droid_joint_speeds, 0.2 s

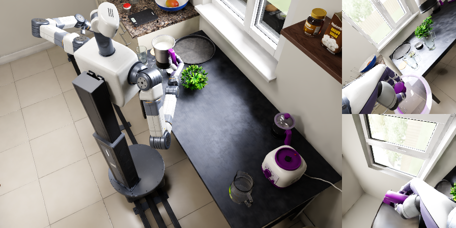R joints -24 21 -13 128 5 15 114, 416 -111 1186, 35 82 46, 91 -42 5, 0, tips 15 40 121, 21 54 125, 5 45 120, -11 46 117, -27 48 107. L joints 74 94 -100 89 144 -42 -82, 441 509 1027, 12 -11 -99, -72 67 -16, 12, tips 15 -26 123, 23 -58 127, 2 -48 124, -12 -47 122, -28 -49 109. Torso joints 850. Base. Camera -628 -892 2359, 47 37 -80, 56 -82 -5

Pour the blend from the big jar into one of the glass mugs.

[0.03, -0.02, -0.03, 0.00, -0.02, -0.03, -0.02, 1.00, 0.000, 0.000, 0.000, 0.000, 0.000, 0.000, 0.000, 0.000, 0.000, 0.000, 0.000, 0.000, 0.000, 0.000, 0.000, 0.00, -0.03, -0.02, -0.07, 0.06, -0.03, -0.06, 1.00, 0.000, 0.000, 0.000, -0.004, 0.010, -0.005, -0.004, -0.026, 0.018, 0.000, 0.000, 0.000, 0.000, 0.000, 0.000, 0.000, -0.003, -0.004, -0.01]
